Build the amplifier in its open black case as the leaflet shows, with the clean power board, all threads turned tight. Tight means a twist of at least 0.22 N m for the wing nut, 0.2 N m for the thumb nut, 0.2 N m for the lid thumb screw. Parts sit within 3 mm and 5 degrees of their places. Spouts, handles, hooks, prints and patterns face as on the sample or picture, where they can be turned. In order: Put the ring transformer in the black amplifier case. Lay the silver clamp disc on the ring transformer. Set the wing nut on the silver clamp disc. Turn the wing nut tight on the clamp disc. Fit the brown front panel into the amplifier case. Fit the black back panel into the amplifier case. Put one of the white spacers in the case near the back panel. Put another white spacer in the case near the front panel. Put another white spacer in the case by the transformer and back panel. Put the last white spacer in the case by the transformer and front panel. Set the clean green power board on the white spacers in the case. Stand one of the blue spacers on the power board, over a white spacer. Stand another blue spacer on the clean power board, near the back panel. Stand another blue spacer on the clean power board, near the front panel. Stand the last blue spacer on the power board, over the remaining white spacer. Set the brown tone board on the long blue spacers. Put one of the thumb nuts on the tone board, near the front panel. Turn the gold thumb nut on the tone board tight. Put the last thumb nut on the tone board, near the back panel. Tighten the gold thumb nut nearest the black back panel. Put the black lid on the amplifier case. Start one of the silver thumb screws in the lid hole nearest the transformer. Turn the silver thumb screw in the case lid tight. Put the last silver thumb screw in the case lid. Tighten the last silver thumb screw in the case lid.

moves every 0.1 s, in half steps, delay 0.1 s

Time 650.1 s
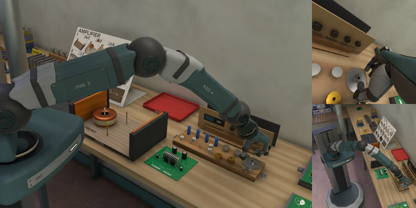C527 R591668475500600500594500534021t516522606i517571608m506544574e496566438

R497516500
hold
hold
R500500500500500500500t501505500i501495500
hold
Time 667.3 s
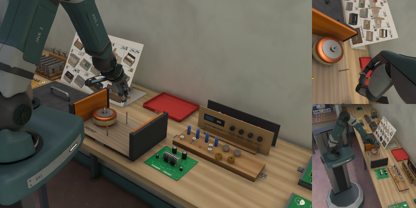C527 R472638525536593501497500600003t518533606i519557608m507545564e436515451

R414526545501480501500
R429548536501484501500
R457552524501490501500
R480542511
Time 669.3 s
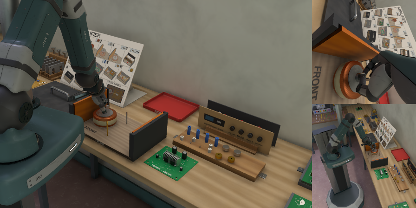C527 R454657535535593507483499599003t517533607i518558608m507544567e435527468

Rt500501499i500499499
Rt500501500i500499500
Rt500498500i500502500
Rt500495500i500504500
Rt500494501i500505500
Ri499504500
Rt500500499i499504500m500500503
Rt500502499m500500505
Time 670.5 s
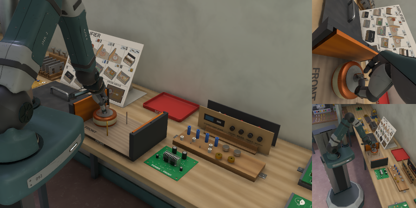C527 R454654535532595505487499599010t517529606i518565608m507544573e434525466

R500480497501524521500
R501482499501526521500
R501482499501528521500
R500480500501528521500
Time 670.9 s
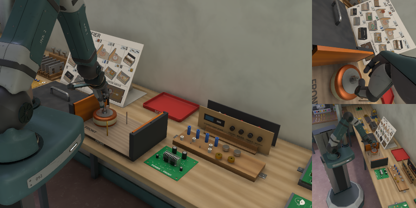C527 R454650534518598501507498600010t517529606i518565608m507544574e434522462

R499480499501528521500
R500482497501526521500
R501486499499522517500
R501490499500516511500
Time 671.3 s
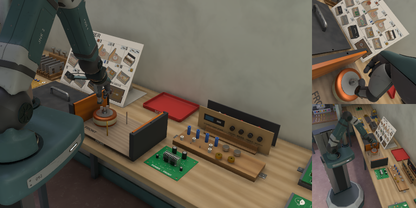C527 R453647534503600500526500597010t517529606i518565608m507544574e434520460

R500494500501508507500
R500498500500504503500
hold
hold
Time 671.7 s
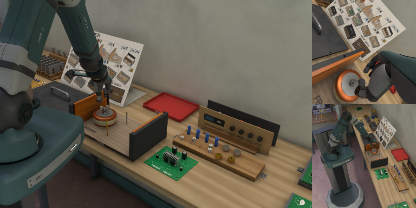C527 R453646534500600500530501595010t517529606i518565608m507544574e434520459

hold
Rt501497504i499504506
Rt501487514i498516515
Rt501475518i497531517
Rt499466513i499535509
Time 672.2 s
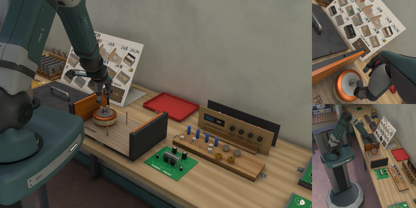C527 R453646534500600500530501595030t518518619i515581623m507544574e434520459

Rt498472504
Rt497483499i501511498
Rt498492498
hold
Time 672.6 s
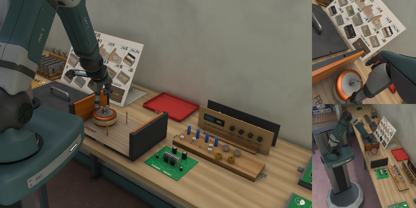C527 R453646534500600500530501596071t515489623i515606624m507544574e434520459

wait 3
Rt500506501i500494501
Rt500517502i500483502
Rt500516501i500484501
Rt500513500i500487500
Rt500511500i500488500
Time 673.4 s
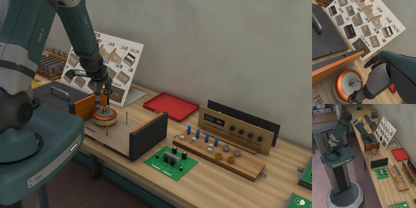C527 R453646534500600500530501596049t515503625i515590625m507544574e434520459

Rt500514500i500487500
Rt500515500i500487500
Ri500490500
Rt500507500i500495500
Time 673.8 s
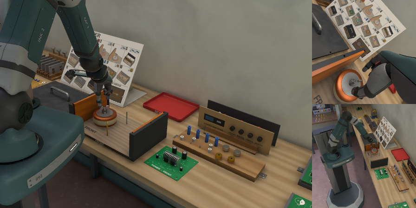C527 R453646534500600500530501596027t515518625i515575625m507544574e434520459

Rt500501500i500497500
Rt500499500
Rt500509498i501488498m500500499
R499500499t500504499i500497499m499500500
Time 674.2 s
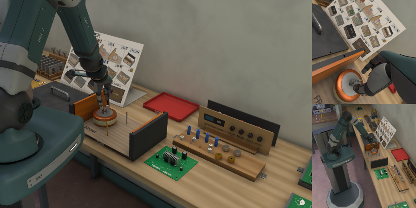C527 R453646534500600500530501596022t515521624i515571625m507544574e434520459

R496510493t500501500i500501500
R492522486501498499500i499506501m500500501
R492528488t500497501m500500501
R494528497
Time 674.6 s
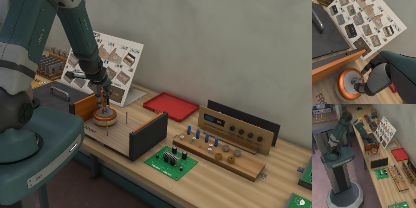C527 R452649532500600500529500596018t515524624i515570625m506544574e434521461

R499520501
hold
hold
hold
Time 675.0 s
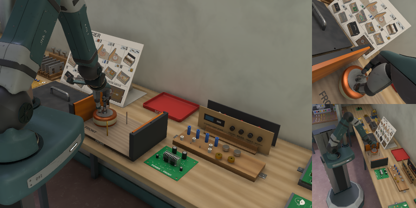C527 R452652532500600500529500596019t515523625i515571625m506544574e435523463

R514500492500504500500
R528500483500508500500
R524500467500508500500
R506500456
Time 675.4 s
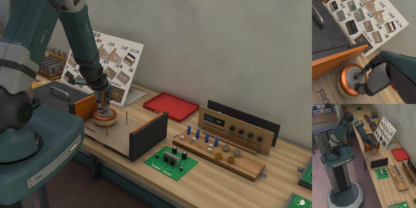C527 R455652530500600500532500595020t515523625i515572625m506544574e436522461

R482500460500498500500
R464502473500494500500i500496500
R458502499500490500500i501494500
R461500523500490500500i501493499
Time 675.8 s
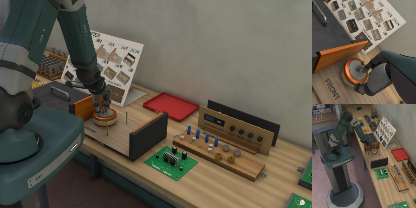C527 R451653524500600501530499595022t515523625i514575626m506544574e434520460

R479500542i501494499
R502502550
R526502536500502500500i500502501
R540502517500508500500i500505501
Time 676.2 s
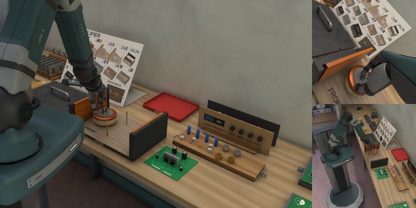C527 R449653532500600501527499596016t515523625i516564624m506544574e434523463

R540500490500510500500i500506501
R532500467500508500500i499507501
R510500452
R488500451i499502500
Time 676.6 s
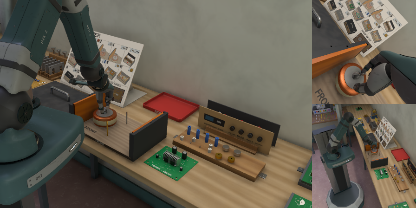C527 R456653529500600501533499594021t515523625i516573626m506544574e436522461

R467500468499494501500i499498500
R456500491497490500500i500495499
R460502518500490500500i501493499
R470502539500492500500i502493499
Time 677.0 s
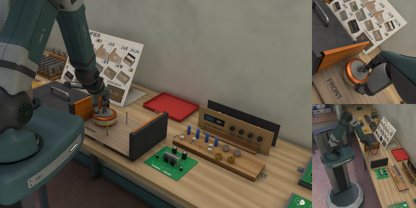C527 R450653524500600500529500596021t515523625i514574625m506543574e434521460

R494502546
R518500543500502500500
R536500521500506500500i500503501
R544500497500510500500i499505501
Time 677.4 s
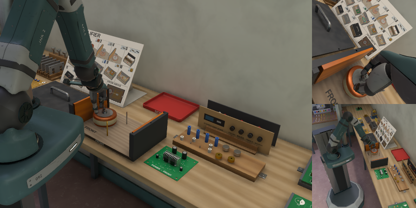C527 R451653533500600501528499596017t515523625i516566624m506544574e435523463

R534502471500510500500i499505501
R517502454i498505501
R492500453
R470500462500496500500i499498500
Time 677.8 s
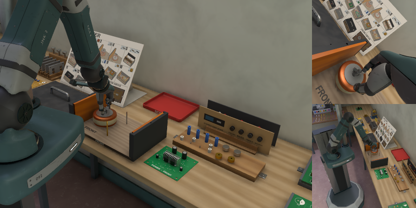C527 R455653527500600501533499594022t515523625i515575626m506544574e436521460

R458502487500492500500i500495499
R457502510499490501500i501493499
R469500534497490500500i502493499
R488500549i501496500
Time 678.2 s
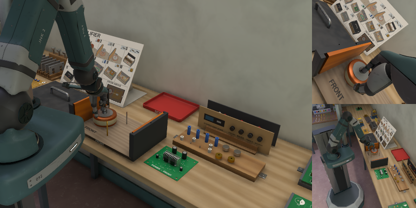C527 R448653525500600500528500596019t515523625i514570625m506543574e433521461

R514500544500500500500
R534502528500506500500i500503501
R542500501500510500500i500505501
R538500479500510500500i499506501
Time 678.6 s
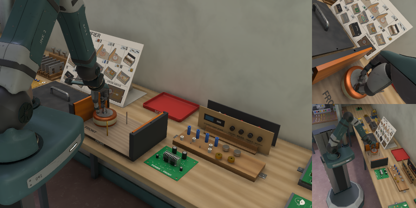C527 R452653533500600500529500596017t515523625i516565625m506544574e435523463

R523500460501508499500i499506500
R500502450i499503500
R476500460500498500500i499499499
R460500477500492500500i499496499
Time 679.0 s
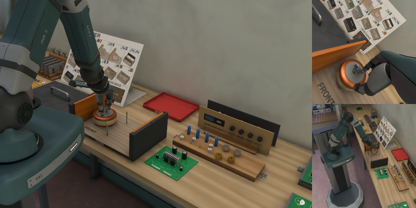C527 R455653525500600501533499594022t515523625i515577626m506544574e436521460

R456500506500490500500i500494499
R464500528500490500500i501493499
R484502545i501495500
R507502548i501498500
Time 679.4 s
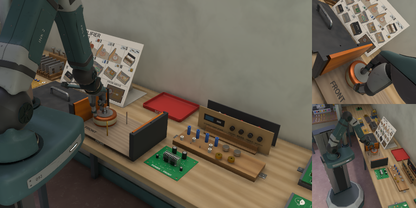C527 R448653527500600501527499596019t515523625i515569624m506543574e433522462

R529502531499504501500i500501501
R541500509499508501500i500504501
R535500484500508500500i499505501
R522500468500506500500i499505501
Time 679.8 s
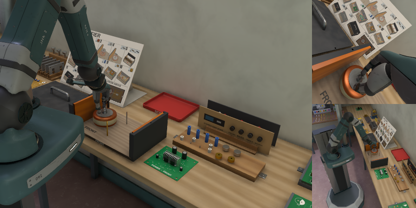C527 R453653532500600500530500595018t515523625i516568625m506544574e436523463

R511500473500504500500i499503501
R506500486i499498500
hold
R504502493i499493499
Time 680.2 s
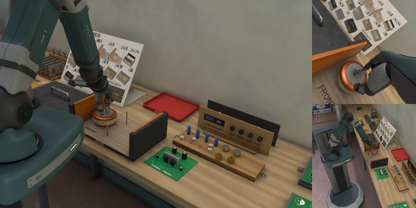C527 R455653529500600501532499595023t515523625i516577626m506544574e436522462

Ri499492499
R495496494500498500500i499490498
R486488500i499489498
R490474510499498501500i499488498
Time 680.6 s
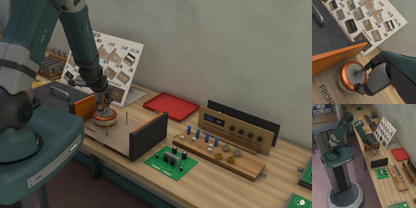C527 R454652529500600501531499595022t515523625i514576626m506544574e435522461

R496464520500498500500i500488498
R499472523500498500500
R499486520i500502500
R501494513i500505501
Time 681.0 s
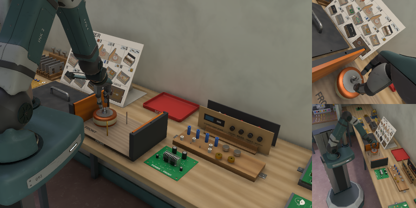C527 R453647533500600500530500595017t515523625i515566624m506544574e434520459

hold
hold
hold
Rt516505500i506493500
hold
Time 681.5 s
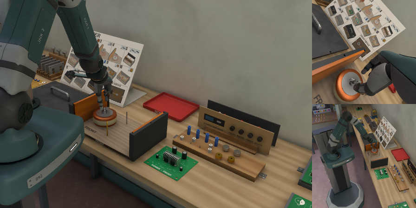C527 R453647534500600500530500595019t515523625i515570625m506544574e434520459

Rt516505499
Rt513502498
Rt512501498
Rt511500498
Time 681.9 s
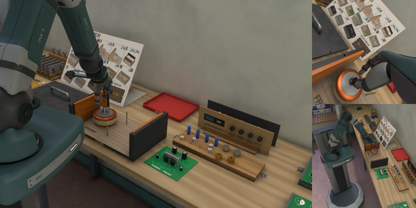C527 R453647534500600500530500595011t536528624i521563625m506544574e434520459

Rt510500498
Rt510500498
Rt510501497
hold
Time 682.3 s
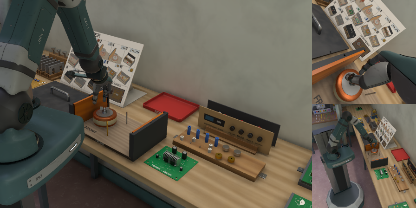C527 R453647534500600500530500595011t549528621i521563625m506544574e434520459

hold
R503502500499496496500t501500500
R509506497499490493500
R516510496498486489500
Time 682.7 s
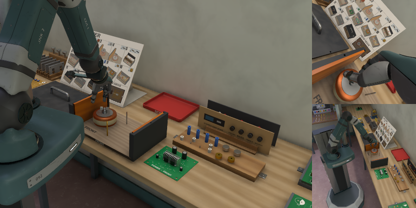C527 R454647534502600500528500596010t554529619i521563625m506544574e434520460

R519514496496484484500
R517520498496486487500
R510528499497490491500
R504530499
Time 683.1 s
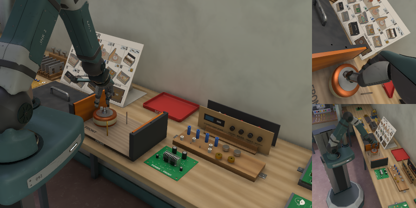C527 R458651533511599498518500598010t554528620i521563625m506544574e436523463

R501524499
hold
R500504500
hold
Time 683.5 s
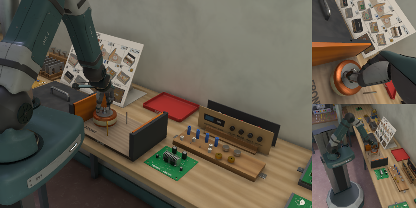C527 R458655533512599498517500599010t554528620i521563625m506544574e437525465

hold
Rt498508500i500492500
Rt495524495i499482493
Ri499481492
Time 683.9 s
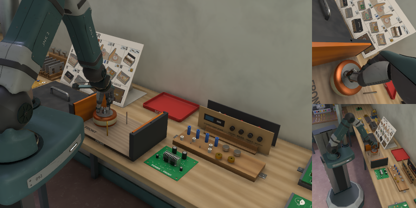C527 R458655533512599498517500599000t552536619i521558625m506544574e437525465

Rt497518495i499482492
Rt493525490i499482490
Rt491530485i498482490
Rt490532482i498482490
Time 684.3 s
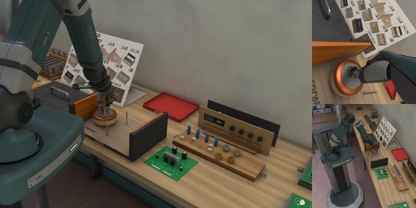C527 R458655533512599498516500599000t551549616i521550621m506544574e437525465

Rt489532479i498483489
Rt489529480i497483489
Rt491526482i498483489
Rt492521483i499484488
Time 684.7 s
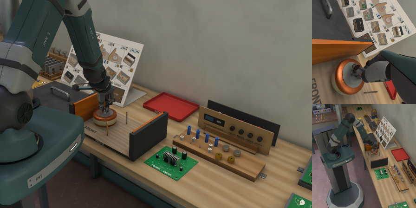C527 R458656533513599497515501599000t547559612i520542617m506544574e437526465

Rt495514488i500488491
Rt503501499i500501503
Rt510473508i501517508
Rt504466512i502519508
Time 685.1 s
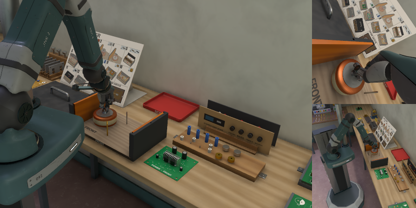C527 R458655533513599498516500599000t550556612i520544620m506544574e437525465

Rt507466509i504520507
Rt514479498i504520505
Rt507497497i501506502
Rt499505498i498497499
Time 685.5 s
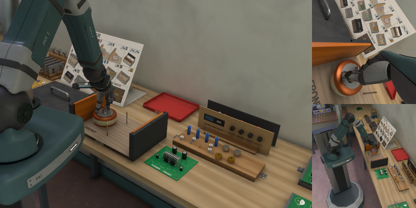C527 R458655533512599498516500599018t563523618i524568627m506544574e437525465

Rt492507501i497492498
Ri498494499
Rt496502501
hold
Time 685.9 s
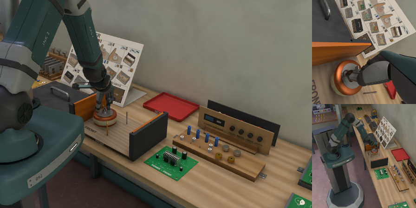C527 R458655533512599498517500599007t555530619i521560626m506544574e437525465

hold
hold
R500480500
R497456500501502501500
R487434501503510509500
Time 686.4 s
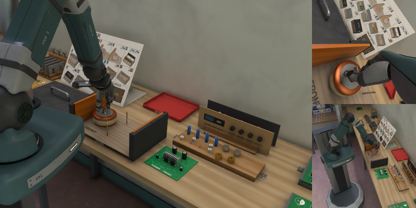C527 R458651533512599498517500599007t554530619i521560626m506544574e436522462

R479426503504518516500
R480436505504518516500
R484458504502514511500
R490480501
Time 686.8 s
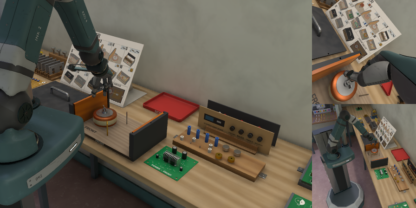C527 R453638534501600500528499596007t554530619i521560626m506544574e432516454

R496494501500502503500
hold
hold
hold
B506500499
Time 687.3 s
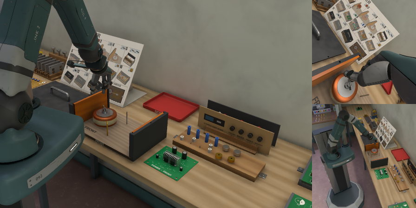C527 R453637534500600500529500596007t554530619i521560626m506544574e432515453

B517500496
B530500494
B541500491
B550499489
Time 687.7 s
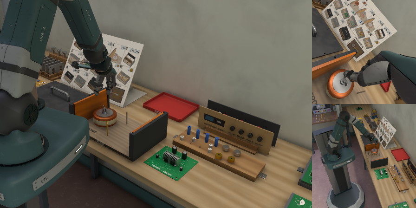C527 R462637530500600500530500595007t554530619i521560626m506544574e443515449

B557499487
B562499487
B566499487
B566499487
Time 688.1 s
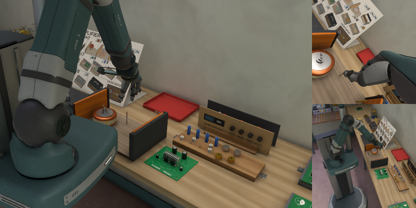C527 R490637518500600500534500594007t554530619i521560626m506544574e468515437

B564499488
B560499488
B553499489
B543500491
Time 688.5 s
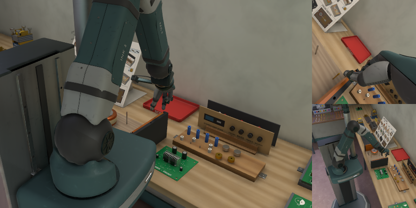C527 R519637505500600500538500593007t554530619i521560626m506544574e493515425

B533500494
B522500495
hold
hold
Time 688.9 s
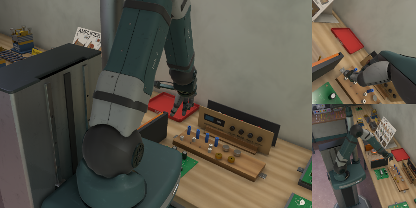C527 R532637498500600500539500592007t554530619i521560626m506544574e502515419

hold
hold
hold
hold
